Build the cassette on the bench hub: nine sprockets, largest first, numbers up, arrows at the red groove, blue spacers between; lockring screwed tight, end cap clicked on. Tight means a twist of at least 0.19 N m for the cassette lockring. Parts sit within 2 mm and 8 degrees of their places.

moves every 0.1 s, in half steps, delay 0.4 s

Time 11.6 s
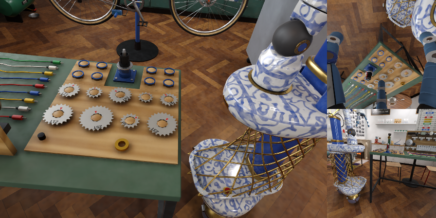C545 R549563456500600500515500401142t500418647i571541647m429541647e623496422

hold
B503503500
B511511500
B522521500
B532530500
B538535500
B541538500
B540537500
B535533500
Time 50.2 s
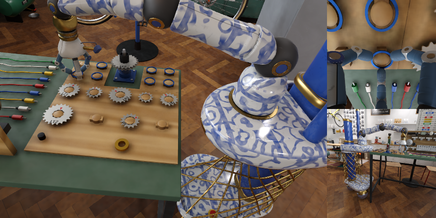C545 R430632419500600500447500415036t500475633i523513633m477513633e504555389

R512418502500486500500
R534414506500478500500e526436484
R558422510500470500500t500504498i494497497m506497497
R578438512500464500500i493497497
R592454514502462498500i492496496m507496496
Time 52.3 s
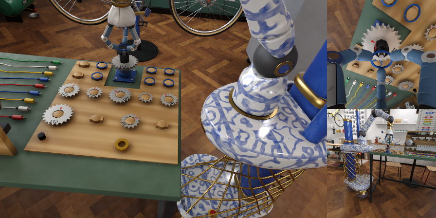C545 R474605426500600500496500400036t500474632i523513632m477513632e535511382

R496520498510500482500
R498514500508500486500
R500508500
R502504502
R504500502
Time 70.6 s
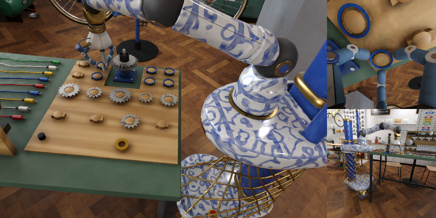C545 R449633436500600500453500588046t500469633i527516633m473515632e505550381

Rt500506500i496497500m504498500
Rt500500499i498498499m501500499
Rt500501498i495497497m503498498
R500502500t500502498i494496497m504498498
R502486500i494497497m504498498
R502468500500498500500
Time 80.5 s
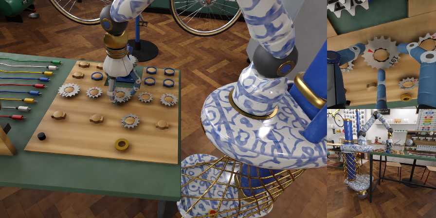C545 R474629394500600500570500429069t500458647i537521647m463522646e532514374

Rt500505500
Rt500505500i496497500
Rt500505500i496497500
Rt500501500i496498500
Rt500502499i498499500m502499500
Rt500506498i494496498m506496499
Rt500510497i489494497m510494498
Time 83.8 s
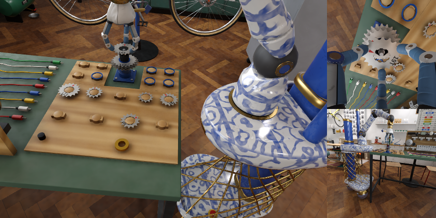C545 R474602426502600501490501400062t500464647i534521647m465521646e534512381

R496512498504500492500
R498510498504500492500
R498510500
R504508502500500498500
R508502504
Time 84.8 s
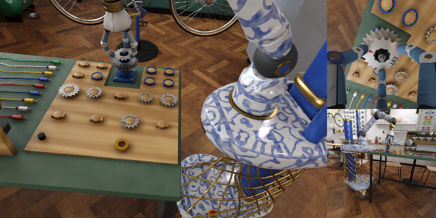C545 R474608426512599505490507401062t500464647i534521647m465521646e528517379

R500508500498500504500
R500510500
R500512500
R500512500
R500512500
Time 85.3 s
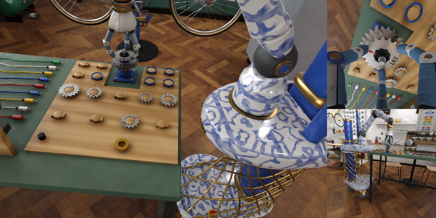C545 R474609427500600500490500400062t500464647i534521647m465521646e533513381

R500510500
R500510500
hold
hold
Rt500509498
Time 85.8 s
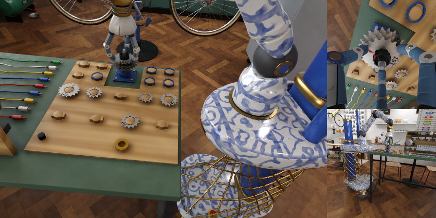C545 R474613427500600500490500400062t500464647i534521647m465521646e532514382

Rt500501500i494496500m503497500
Rt500485504i507503503m492503503
Rt500465503i525513503m475513503
R500504500t500461500i532518500m469517500
Rt500471496i525514498m477513498
Rt500486496i516509496m484509496
Rt500494498
Rm495503499
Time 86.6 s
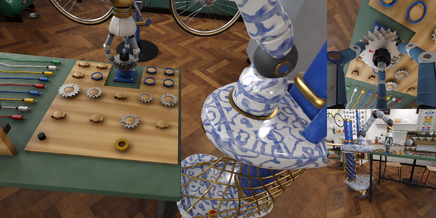C545 R474613426500600500490500400085t500448651i542525650m456525650e531514382

Rt500498500
R500498500t500501500i499500500m502499500
R500484500t500512500i494497500m507496500
R500462500i490494500m510494500e510490494
R498452500500518500500t500510500i490494500m510494500e510490488
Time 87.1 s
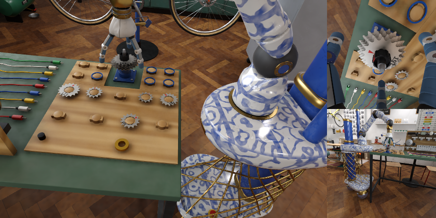C545 R474614426500600500490500400142t500419647i570540647m429541646e531514382

R492454498500546500500t500507500i491494500m510494500e504496484
R480464494500570500500t500506500i490494500m510495500e492508482
R470472490500584500500t500505500i490494500m510495500e480518478
R462484488498596498500t500505500i490495500m510494500
R458492486498604498500t500506500i490495500m510494500
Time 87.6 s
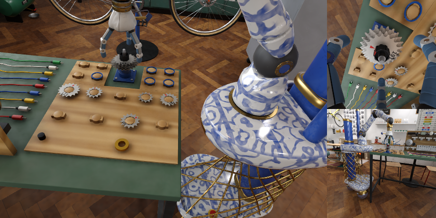C545 R474607426500600500485500401124t500430647i560535647m439535647e533512381

R456500486500610500500t500508500i490494500m510494500
R458504486500614500500t500508500i490494497m510494497e462542474
R460510486500614500500t500509499i490494492m510494492e460546476
R460516488500612500500t500509500i490494489m510494489e462548480
R462522490500608500500t500509499i493496491m507496491e466546484
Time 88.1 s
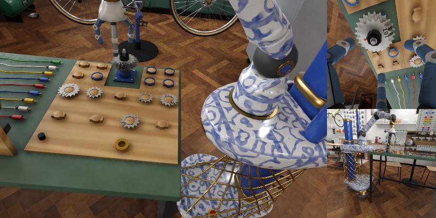C545 R466601424500600500419500441095t500440647i546527647m454527647e528517375

R468528490500604500500t500511493i496498494m504498494e470544488
R474534492500596502500t500512489i497499496m503499496e474542488
R478540494500586502500t500511489i500500499m500500499
R484546494500562502500t500507498i496497497m504497497
R488554496500536500500t500498501i500499500m500499500
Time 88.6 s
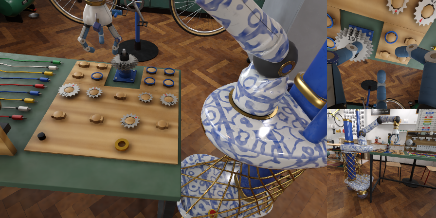C545 R456603421501600500405500530063t500452647i531518638m469518638e517530370

R492554498500516500500t500500498
R496550500t500500499i499500500m501500500
R500534500500500502500t500499500i501501500m499501500
Rt500501498
R500500500t500502497
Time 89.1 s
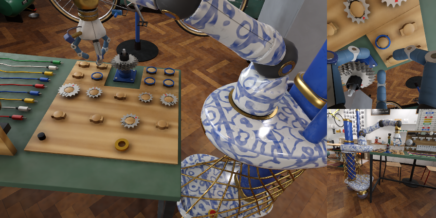C545 R449615418501600500451500587046t500467637i526515632m474515632e512540368

hold
hold
R500510500
R500524500
R498536500e490522496
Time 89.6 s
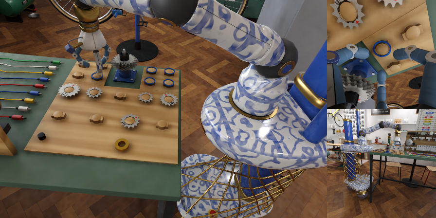C545 R449623418500600500453500588048t500467635i527516633m473516633e510543367

R498542500
R500536500
R502522500
R500510500
hold
hold
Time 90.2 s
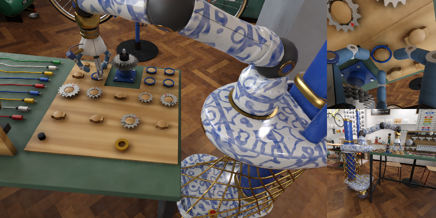C545 R448629418500600500453500588048t500468633i528516633m472516633e508546367

hold
Rt500503500i497498500m503498500
Rt500508500i492495500m508495500
Rt500499500i499499500m501499500
Rt500503498i494497498m506497498
R502496500t500504497i494497497m505497497
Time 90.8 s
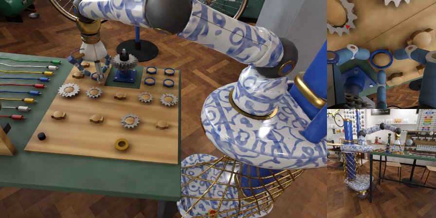C545 R448633418500600500453500588047t500469633i528516633m472516633e508548367

R502480500m506497497
R500464500500494500500t500504499m504498498
R500456500500476500500i495497498m505497498
R500454500500454500500t500505498i494496497m506497497
R502454502500432500500m507496497e512472510
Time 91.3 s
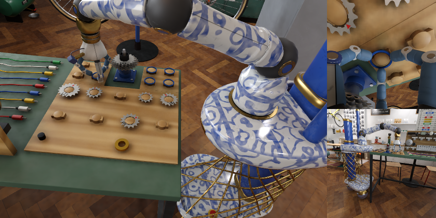C545 R449632418500600500453500588036t500473632i522513632m478513632e508547367

R506456502500418500500e514468512
R510458502500408500500e518464514
R514458504500400500500e520462516
R518460506500396500500e522460516
R522464508500394500500e524458518
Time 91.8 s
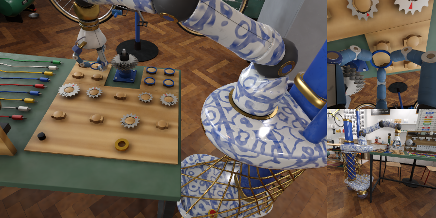C545 R449620419500600500423500563036t500473633i522513632m478513632e511541368

R528468508500392500500e528458518
R532472510500392500500
R536476512502394500500
R538482512502398498500
R540486510500404498500
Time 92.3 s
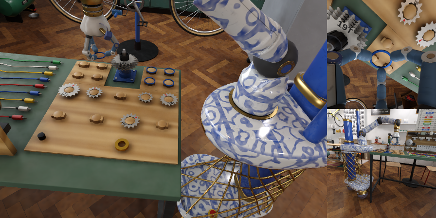C545 R453611420499600500401499485036t500473633i522513632m478513632e517530372

R540490512500412500500e532468516
R542494514500424500500
R542498512500442498500
R540500512500468498500
R534500512
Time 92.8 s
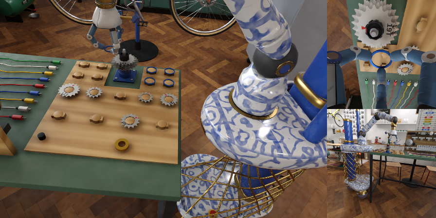C545 R462605423500600500454500411036t500473633i522513632m478513632e526519378

R520500506
hold
hold
R498508500504500496500
R498518498506500490500
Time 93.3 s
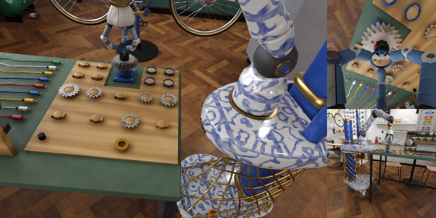C545 R474605426500600500496500400036t500473633i522513632m478513632e534512381

R496524496508500484500
R496526496510500480500
R496520498510500482500
R498514500508500486500
hold
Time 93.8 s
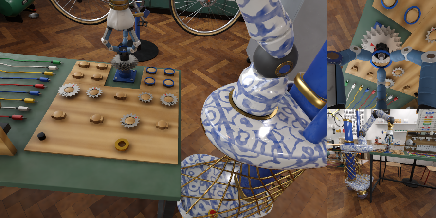C545 R474607426505600503496503400036t500473633i522513632m478513632e532513380

R502504502
R504502502
R506500502500500502500
R506500502496500510500
R504500502490500520500
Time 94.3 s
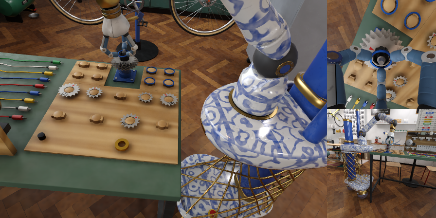C545 R473611426517598509497510401036t500473633i522513632m478513632e525520377

R504502502488500522500
R502504502488500520500
R500512500492500512500
R500518500i495496498m507497496e496502500
R500520500500500502500
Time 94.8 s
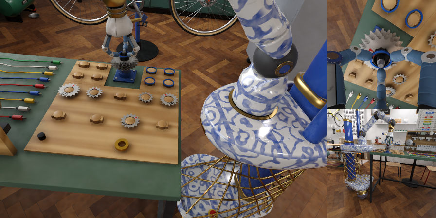C545 R474612426508600504496505400036t500473632i522513632m478513633e528517379

R500516500i495496497
R500510500
Rt500503498i496497497m505497497
hold
hold
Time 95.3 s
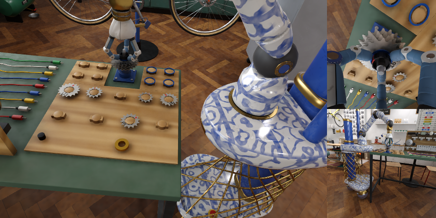C545 R474616426500600500496500400036t500473632i522513633m478513632e530515381

R500498500t500502499i498499499m502499499
R500496500t500501500i500500501m500500501
R500496500t500499500i501501500m499501500
R500492500t500498500i502501500m498501500
R500478500t500497500i503502500m497501500
R500466500t500496500i504503500m496502500
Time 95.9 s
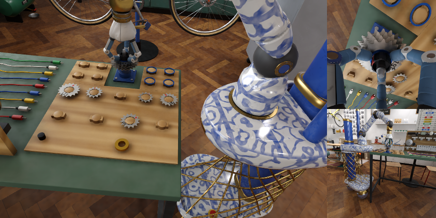C545 R474617426500600500496500400036t500473632i523512632m478513632e530515381

R500474500i503502500m496502500
hold
hold
hold
hold
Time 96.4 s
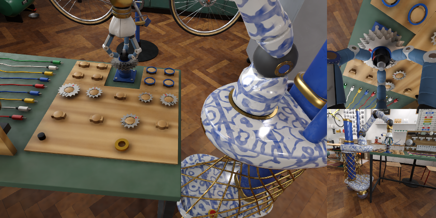C545 R474613426500600500496500400041t500471632i525514633m476514632e532513381

Rt500494506i505503506m495503506
Rt500480513i519511513m481511513
Rt500462514i529517514m471517514
Rt500460508i533519508m467519508
Rt500472501
Rt500486498i515509498m485509498
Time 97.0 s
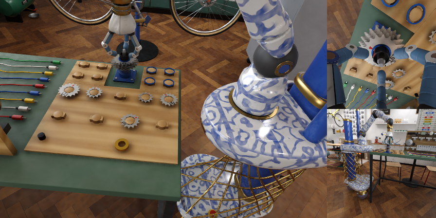C545 R474611426500600500496500400054t500465636i530517636m469518636e532513381

Rm493504499
Rm496502499
hold
R500496500t500506500i497498500m502499500
R496478498t500513500i492495500m507496500
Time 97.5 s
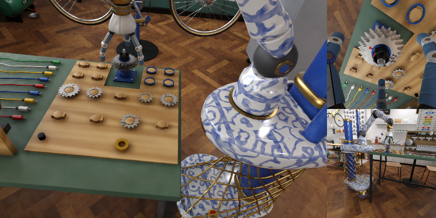C545 R474611426500600500496500400142t500419647i568539647m431540647e532513381

R486458490t500513500i489494500m510494500
R462452474500506500500t500509500i490494500m510494500
R438460456500512500500t500506500i490494500m509495500
R420482444500518500500t500504500i490494500m510495500e458536474
R412500440498522500500t500504500i490494500m510495500
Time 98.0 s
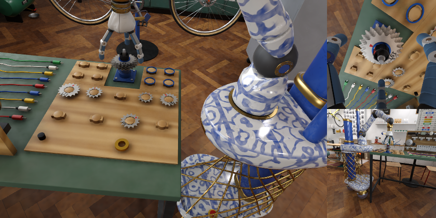C545 R473608426500600500496500400132t500428647i564537647m434538647e533513381

R410510438498524500500t500505500i490494500m509494500
R412516438500526500500t500507500i490494500m509494500
R414524440500524502500t500508500i490494500m510494500
R416534442498520502500t500509500i489494500m510494500
R426550450498512502500t500509500i496498500m510494500
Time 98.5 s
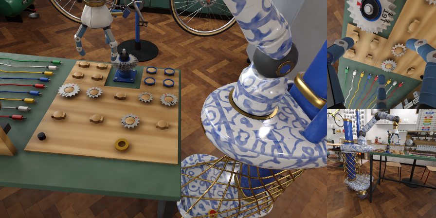C545 R455602413500600500482500402102t500437647i549528647m450529647e526519376

R440562460498506502500t500508500i495498500m505498500
R462558476t500509500m504498500
R482546490t500501500i498499500
R494526498500500502500t500504499i493496498m508495498
Rt500502500i499499500m501499500
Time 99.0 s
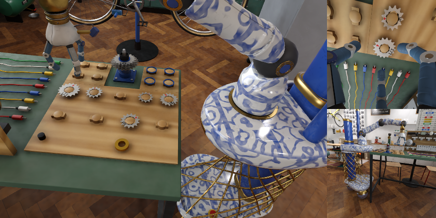C545 R433611398501600501466501406073t500450647i536521647m464521647e512537375

Rt500505500
Rt500505501
R500502500t500502499i497498499m503499499
R498514500t500501500i500500499m500500499
R498528500t500501500i501501500m499501500e494516494
